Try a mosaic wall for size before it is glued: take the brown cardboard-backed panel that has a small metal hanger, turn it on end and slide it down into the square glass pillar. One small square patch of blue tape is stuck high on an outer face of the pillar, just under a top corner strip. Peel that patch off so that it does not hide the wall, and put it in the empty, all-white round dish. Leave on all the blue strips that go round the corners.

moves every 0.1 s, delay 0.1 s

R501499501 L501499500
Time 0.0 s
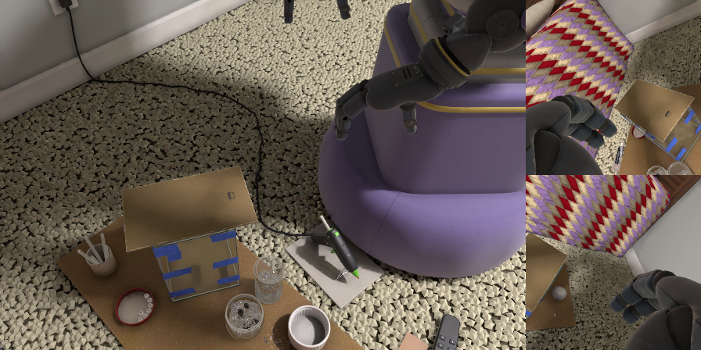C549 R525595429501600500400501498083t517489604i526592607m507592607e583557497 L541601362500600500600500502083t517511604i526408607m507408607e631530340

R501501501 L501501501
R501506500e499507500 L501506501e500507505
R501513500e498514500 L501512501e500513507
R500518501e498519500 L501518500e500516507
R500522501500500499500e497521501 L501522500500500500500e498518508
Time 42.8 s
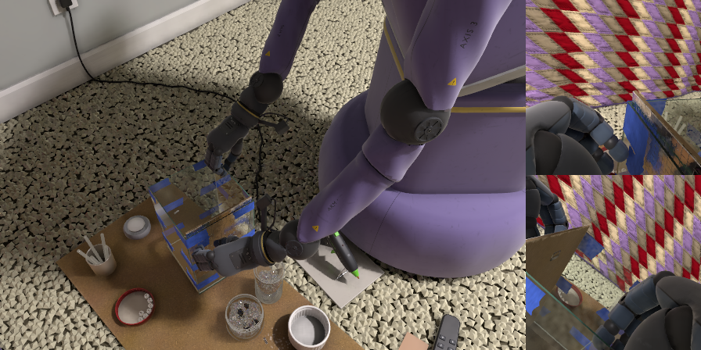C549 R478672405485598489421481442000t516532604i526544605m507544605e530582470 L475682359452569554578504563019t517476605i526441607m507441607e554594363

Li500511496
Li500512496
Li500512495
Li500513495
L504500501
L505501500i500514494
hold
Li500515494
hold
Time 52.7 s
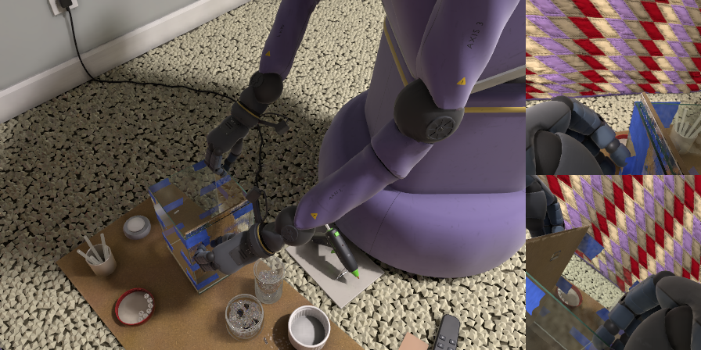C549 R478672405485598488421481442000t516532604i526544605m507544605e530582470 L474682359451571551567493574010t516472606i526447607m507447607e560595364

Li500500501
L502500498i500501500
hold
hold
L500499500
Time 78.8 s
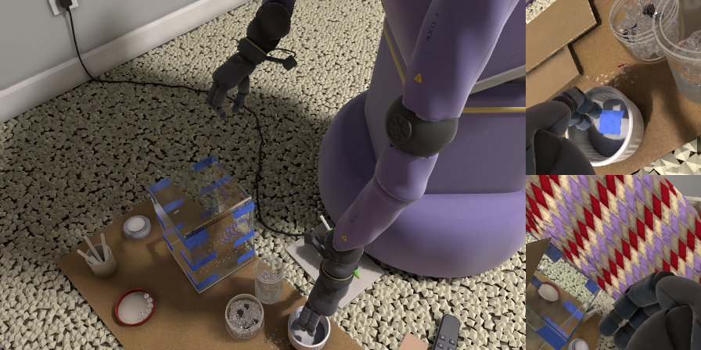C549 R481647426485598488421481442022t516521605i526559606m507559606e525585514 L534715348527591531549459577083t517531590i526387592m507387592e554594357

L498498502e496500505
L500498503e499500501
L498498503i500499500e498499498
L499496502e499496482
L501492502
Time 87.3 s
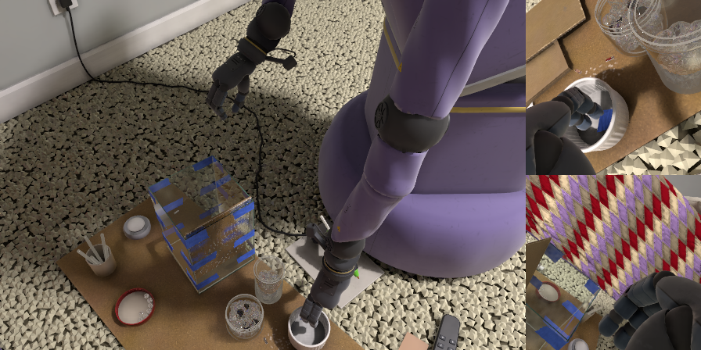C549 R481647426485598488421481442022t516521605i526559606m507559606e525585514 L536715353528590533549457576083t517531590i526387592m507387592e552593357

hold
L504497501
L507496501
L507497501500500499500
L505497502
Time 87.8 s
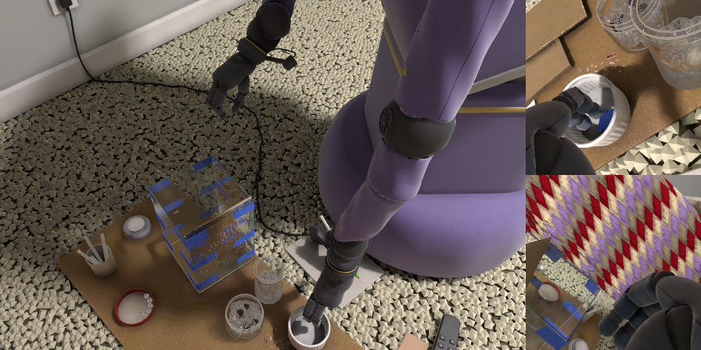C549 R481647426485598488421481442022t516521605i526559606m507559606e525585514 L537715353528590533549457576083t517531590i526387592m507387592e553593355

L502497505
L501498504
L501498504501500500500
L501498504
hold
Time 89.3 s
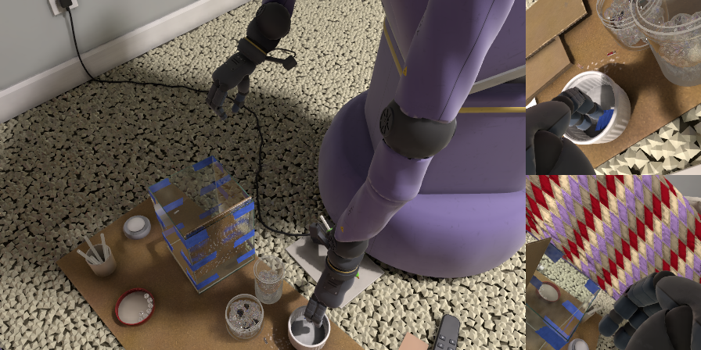C549 R481647426485598488421481442022t516521605i526559606m507559606e525585514 L538715353529590533549457576083t517531590i526387592m507387592e553593354

L500498499499500501500
hold
hold
R500497501498502497500 L501491500
R501495501497503493500 L501483500i500500499e500487462
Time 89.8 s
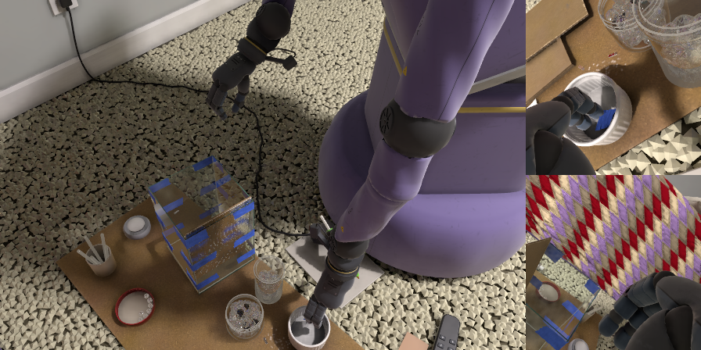C549 R481647426485598488421481442022t516521605i526559606m507559606e525585514 L538715353528590532549457576083t517531590i526387592m507387592e553593355

R501495501497502492500 L501480500
R501495501496503491500 L501478501
R501494501495504488500 L500472501502499500500
R501492501494505486500 L499467502
R501492502493505485500 L498466504503500500500
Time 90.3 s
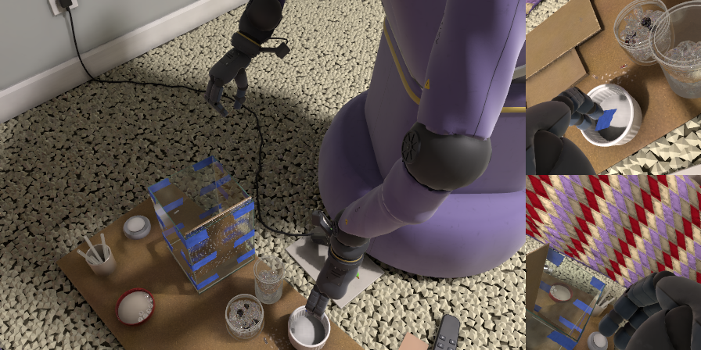C549 R482645426503598480414492449022t516521605i526559606m507559606e522584516 L537702352528590533549457576083t517531590i526387592m507387592e554585335

R502492502493505485500 L496466505505500500500e497478471
R501492502493505485500 L493467507508500501500e496478474
R501493502493505484500 L492468510511500502500e498479478
R502493502494505485500 L491469511511499502500e499480481
R502493502494505485500 L491469510511499502500e499480482
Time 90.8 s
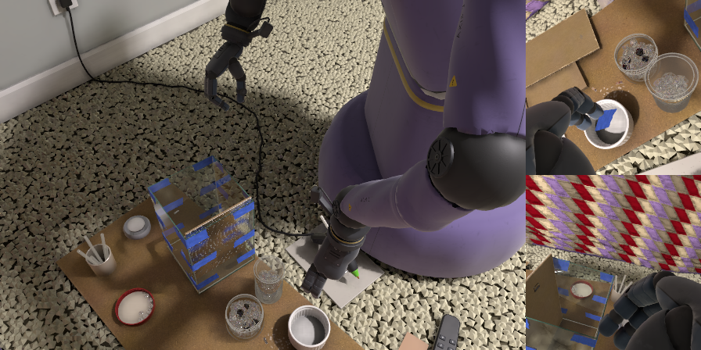C549 R484641426528590466410512457022t516521605i526559606m507559606e519581519 L534684357526585545549448570083t517531590i526387592m507387592e555572319

R502493502493505485500 L491469510511500502500e499480483
R502493502493505485500 L491469510511500502500e498481485
R503493502494505485500 L491469510511499502500e498481487
R503493502494505485500 L491469510511499502500
R502493502493505485500 L492469511511499502500
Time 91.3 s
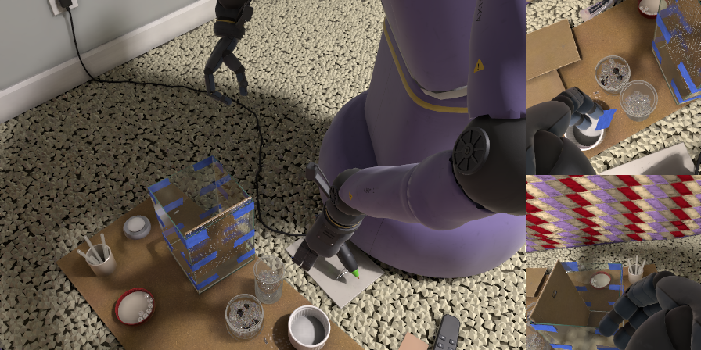C549 R485637426548573451413533463022t516521605i526559606m507559606e516578522 L529667363522575562551437558083t517531590i526387592m507387592e554561310

R502494501493505485500 L493470513511499502500
R503493501493505485500e496497501 L493470514510500502500
R504493501493505485500e498499501 L494471516510500502500
R504493500494505485500 L496471518510499502500i500499500
R506494497494505484500 L496471519510499502500
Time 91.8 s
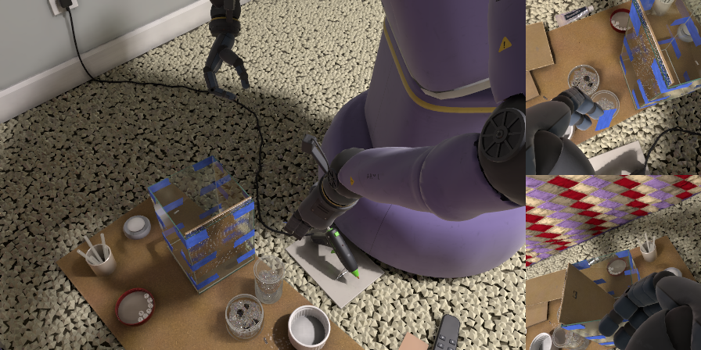C549 R486633426560550438422552466022t516521605i526559606m507559606e515576523 L525651371519562576553428545083t517531590i526387592m507387592e555553304

R509495494493505484500 L497471520510500502500
R511496492493505485500 L497472520510500502500
R511496491493505485500 L498472519510499502500
R510496492493505485500 L498473519510499502500i500500499
R511496492493505485500 L497473520510499502500i500500499
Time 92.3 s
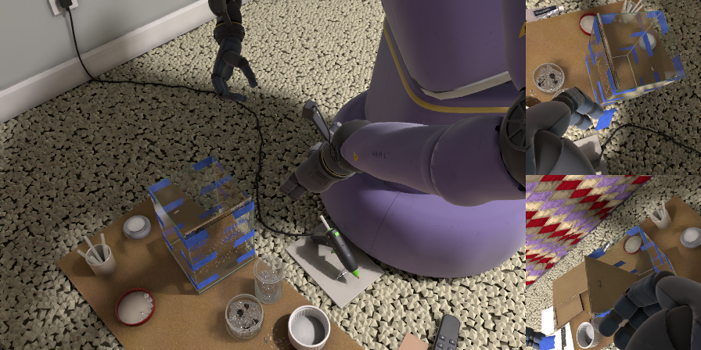C549 R491631423565525428435567465022t516521605i526559606m507559606e519580521 L523637380517549585555423533083t517531590i526387592m507387592e556548302

R512496491494505485500 L497472520510500502500i500500499
R511495491494505485500 L498472520510500502500i500500499
R511496491493505485500 L498473519509499502500i500499500
R512496491493505485500 L498472520509499502500i500499500
R511495491493505485500 L497473520510500502500i500499500
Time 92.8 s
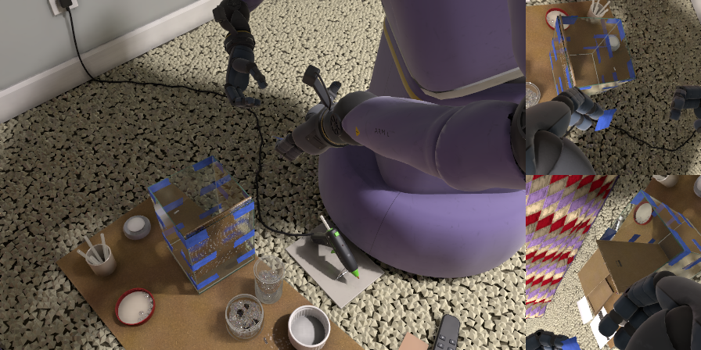C549 R497628417559493420455580460022t516521605i526559606m507559606e525585517 L521620392514532594558420518083t517531590i526387592m507387592e557545301

R511495491493505485500 L497473520510500501500i500501500e493500501
R510496492495505487500 L498476517508500501500i500501500e494500501
R506497496497503493500 L500486510504500501500e498501501
Le499502501
Li500499500
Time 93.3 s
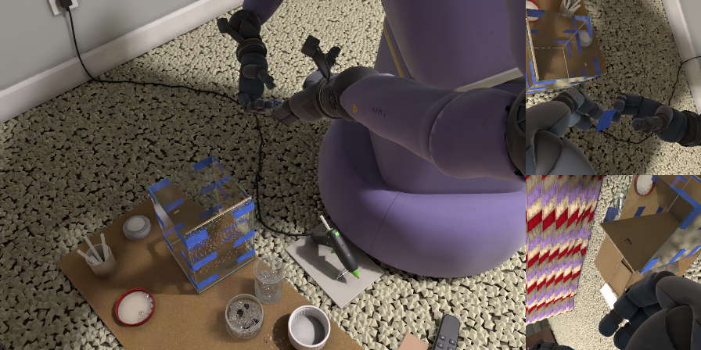C549 R501626413550474417469584455022t516521605i526559606m507559606e531589513 L520609400514519597559420508083t517531590i526387592m507387592e556545301

hold
hold
hold
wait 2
R504496493 Li500500499
R507493485t501507499i500495499m500498500 L501499501
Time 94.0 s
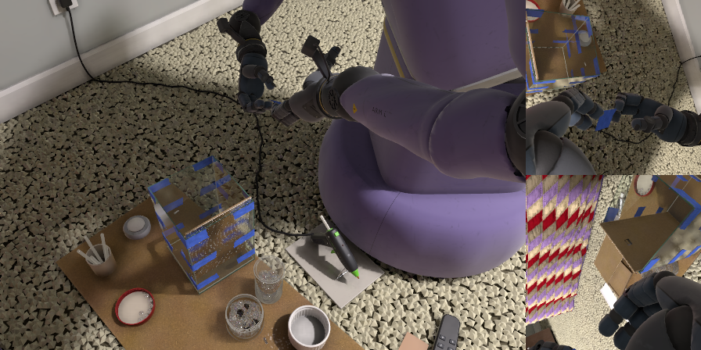C549 R501627413550474417469583455022t516521605i526559606m507559606e531589513 L520609400514519597559420508083t517531590i526387592m507387592e556545301

R508492484t500504500i500496500m500496500
R507493488t500504500i500496500m500496500
R506495491t500502501i500496501m500496501
R504497495t501505499i500496499m500498500e496499497
R502498498t502515495i500490496m500495498
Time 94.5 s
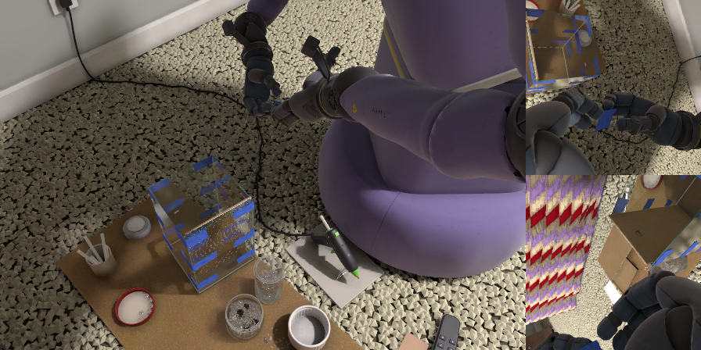C549 R504624406550474417469584455014t517526605i526555606m507555606e531589510 L520609400514519597559420508083t517531590i526387592m507387592e556545301

Rt500503499i500497499m500498499
Rt499497502i500501501m500501501
Rt499492503
Rt499495502
hold
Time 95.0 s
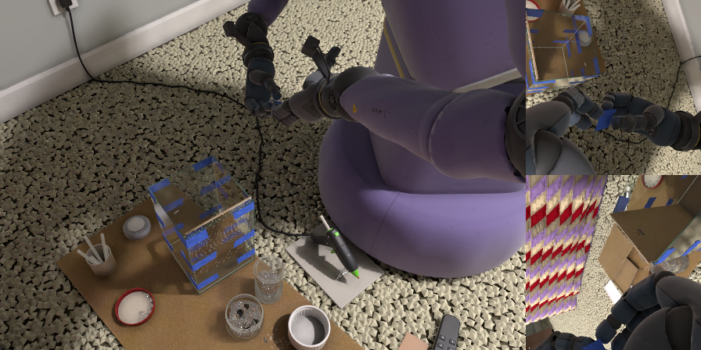C549 R504624405550474417469584455008t517529605i526552606m507552606e530589510 L520609400514519597559420508083t517531590i526387592m507387592e556545301

Rt500506500i500495500m500495500
hold
R500497501t500507500i500494500m500494500
Rt500505500i500495500m500495500
Rt500504499i500497499m500498500 Li500499499
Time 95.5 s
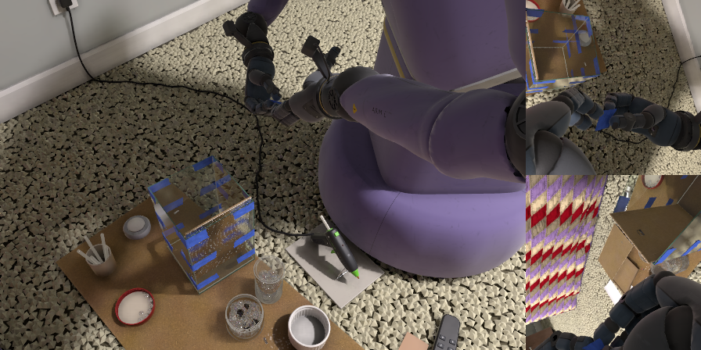C549 R504624405550474417469584455000t517533606i526548607m507548607e530589510 L520609400514519597559420508083t517531590i526387592m507387592e556545301

Rt501508497i500496498m500498499
R501498500i500496497m500498498
Rt501509497i500494497m500496498
hold
hold
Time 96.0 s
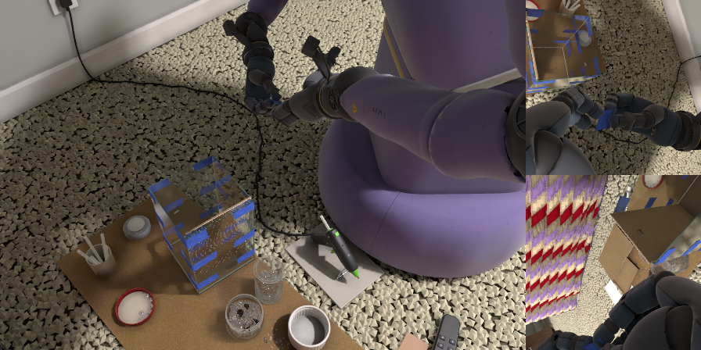C549 R504623405550474417469584455000t517534606i526547606m507547606e530589510 L520609400514519597559420508083t517531590i526387592m507387592e556545301

L502499499
L503499497
L503498495
L503498493500499500500
L504498491i500499500
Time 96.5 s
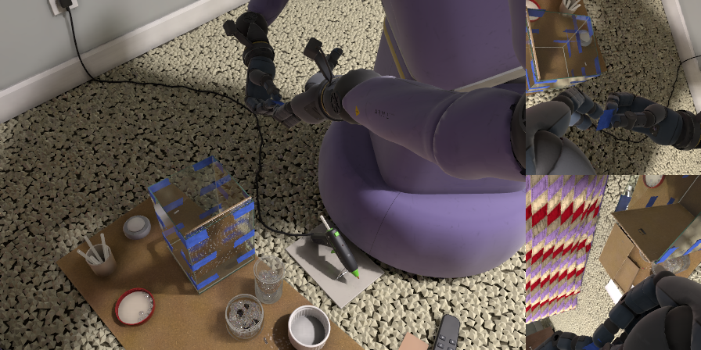C549 R505623405550474418469583454000t517534606i526547607m507547607e530589510 L520609399514519597559420507083t517531590i526387592m507387592e556544301

L504499490
L502498495i500500499
Li500501500
hold
hold
L500501500500495500500t500497503i500506505m500506505
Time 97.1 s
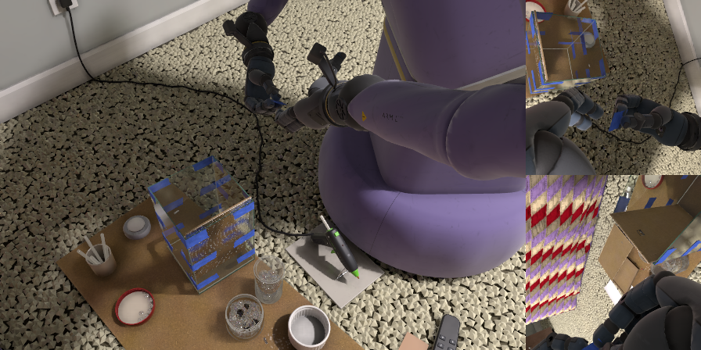C549 R504623406550474417469584455000t517534606i526547607m507547607e530589510 L521609396513519597559420508083t517531590i526387592m507387592e557541300

L498504500499490499500t500491508i500512509m500512509
L498505499499487498500t500489509i500512509m500512509e516513504
L496505499499485498500i500512508m500512508e518514505
L495506499498484497500t500494504i500512507m500512507e524519509
L495507498498482497500t500496502i500512505m500512505e531522512
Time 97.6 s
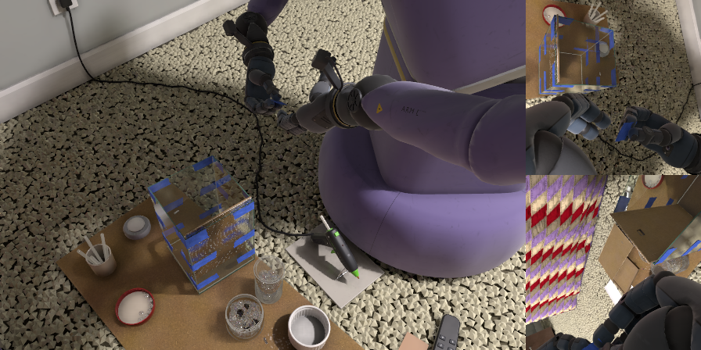C549 R504623405550474417469584455000t517534606i526547607m507547607e530589510 L519611395495520598555418519083t517522599i526400602m507400602e565546301

L495508498498481498500t500495502i500511503m500511503e535525516
L494508498499482498500t500494503i500511501m500511501e537526521
L494507499499482497500t500492504i500513500m500513500e539527526
L495507499498482497500t500492504i500512500m500512500e540528533
L495507499498483498500t500488503i500512500m500512500e538526536
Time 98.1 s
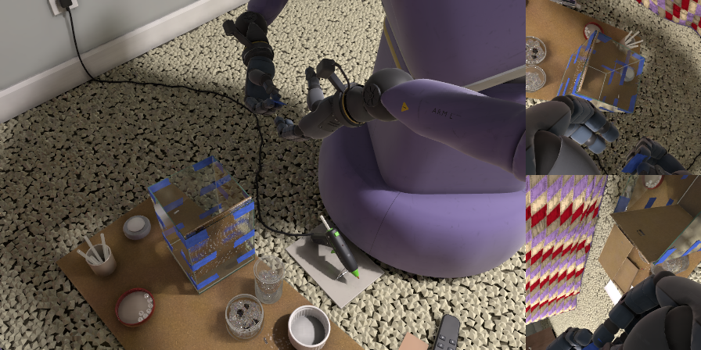C549 R504623405550474417469584455000t517534606i526547607m507547607e530589510 L514616394464523590540416538081t517514603i526417607m507417607e585559311

L497504499499489499500t500489502i500512500m500512500e523516525
Lt500488501i500512500m500512500e507506509
Lt500489500i500512500m500512500
Lt500490500i500512500m500512500
Lt500491500i500505500m500505500
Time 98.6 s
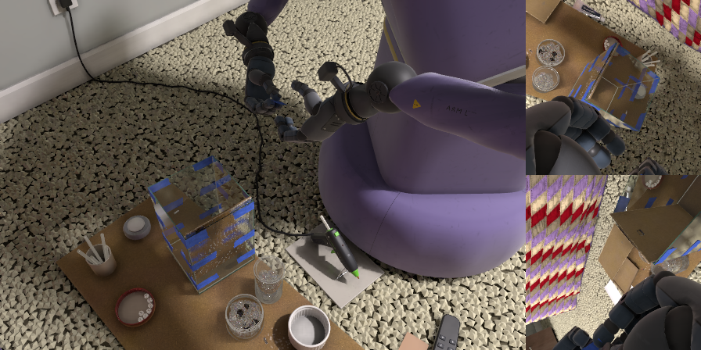C549 R504623405550474417469584455000t517534606i526547607m507547607e530589510 L512619393450526583531416545046t517497606i526435607m507435607e596566321

Lt500490500i500505500m500505500
Lt500490500i500503500m500503500
Lt500489500
Lt500494500m500501500
Lt500491498i500507498m500504499
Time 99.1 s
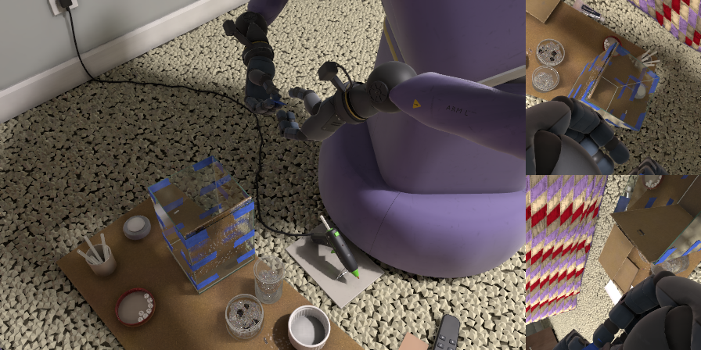C549 R504623405550474417469584455000t517534606i526547607m507547607e530589510 L513619393450526583531416545025t517485606i526444607m507444607e596566321

Lt500494499i500501500m500501500
L499500504t500490498i500506498m500503499
L497500507t500498500i500498500m500498500e499509508
Lt500496499i500503499m500501500e500507507
L500499501t500502501i500497501m500497501
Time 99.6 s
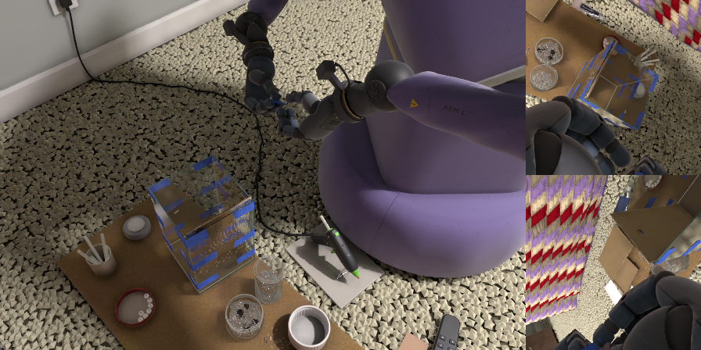C549 R504623405550474417469584455000t517534606i526547607m507547607e530589510 L512619394450526583531416545010t517473605i526447606m507447606e596568323

hold
hold
L499503503m500499500
L497506506t500499500i500501500e499510510
L496505508t500496499i500503499m500502499e500512514
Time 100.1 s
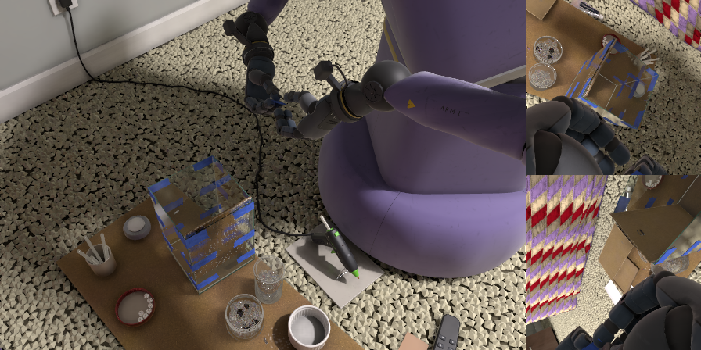C549 R504623405550474417469584455000t517534606i526547607m507547607e530589510 L511620395450526583531416545014t517474606i526445607m507445607e596569324

L495502509t500496500i500505500m500505500e500511513
L497500507t500497500i500502500m500501500e500508510
L500498503t500498500i500501500e502504507
L502497501t500499500i500501500m500501500e504502506
L502496501t500498499i500503499e504502505
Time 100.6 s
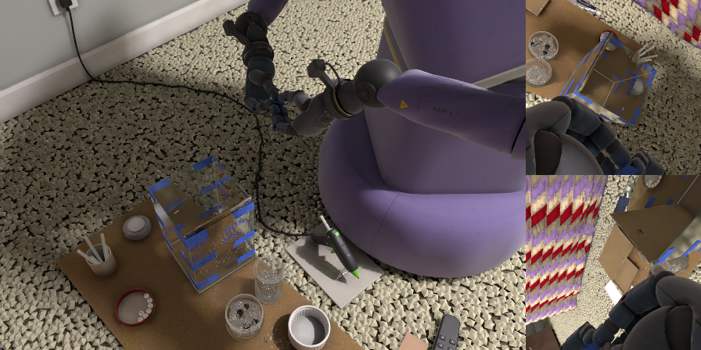C549 R504623406550474417469584455000t517534606i526547607m507547607e530589510 L509621398450526583531416545007t517471605i526448606m507448606e598573330

L501497501t500499500i500501500m500501500e501502503
Lt500497499i500502499e499502501
Lt499500500i500501500
Lt500498500i500502500m500501500
Lt500499500
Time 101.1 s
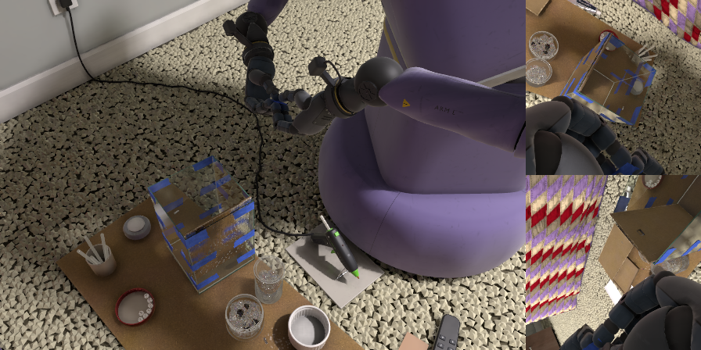C549 R504623406550474417469584455000t517534606i526547607m507547607e530589510 L510621399450526583531416545004t517469605i526449606m507449606e599574331

L501497501
L502496502t500502500i500499500m500499500
Lt500502501
L501498501
hold
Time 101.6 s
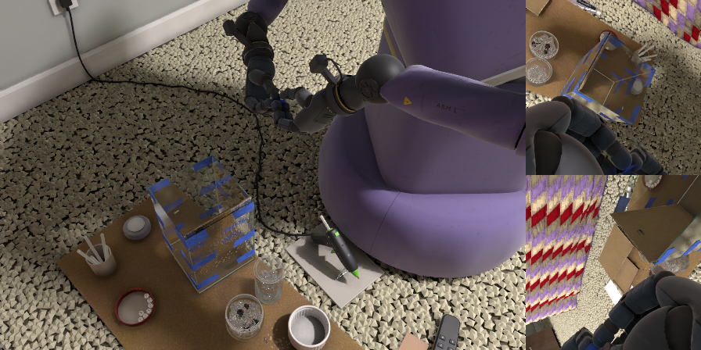C549 R504623406550474417469584455000t517534606i526547607m507547607e530589510 L510620399450526583531416545004t517469605i526450606m507450606e599574332

hold
L499501499
L499502498t500494500i500504500m500504500
L499501498
Li500504500m500504500
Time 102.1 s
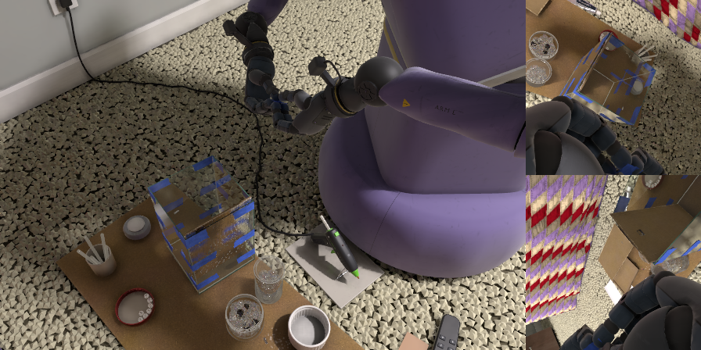C549 R504623406550474417469584455000t517534606i526547607m507547607e530589510 L510621399450526583531416545004t517469606i526450606m507450606e599574331

Lt500499499i500504500m500504500
Lt500495498i500502499m500500499
Lt501493497m500500499
Li500502498m500501499
Lt501493498
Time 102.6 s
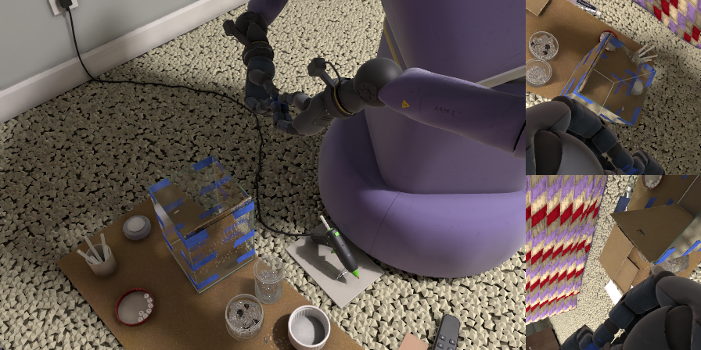C549 R504623405550474417469584455000t517534606i526547607m507547607e530589510 L509621398450526583531416545000t517465605i526452606m507452606e599574331

Lt500495499i500504499
hold
hold
hold
Rt500506498i500495498m500497499
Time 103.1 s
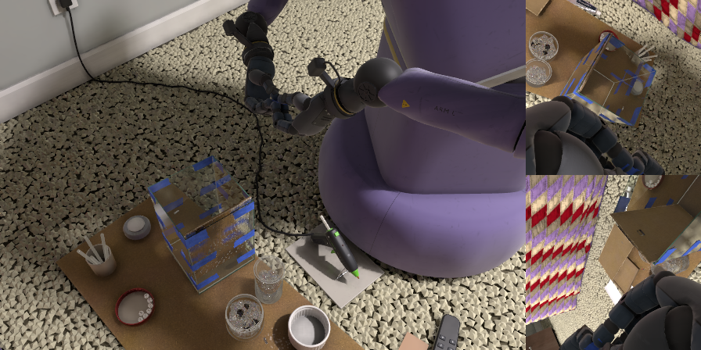C549 R504623405550474417469584455000t517534606i526547607m507547607e530589510 L509621398450526583531416545000t517465606i526452607m507452607e599574331

Rt500502499i500498499m500499499
Rt500499500i500501500m500501500
Rt500497500i500504500m500504500
Rt500495500i500506500m500506500
Rt500490500i500510500m500510500
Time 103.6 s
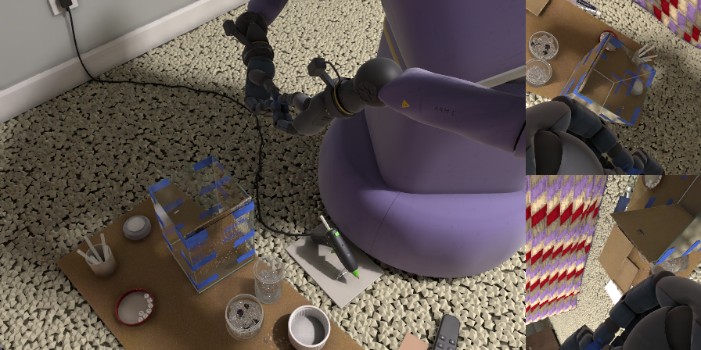C549 R504623405550474417469584455001t517532606i526549607m507549607e530589510 L509621398450526583531416545000t517465606i526452607m507452607e599574331

Rt500492500i500509500m500509500
Rt500495500i500505500m500508500
Ri500501500m500505499
Ri500499500
R500499501i500498500m500499500
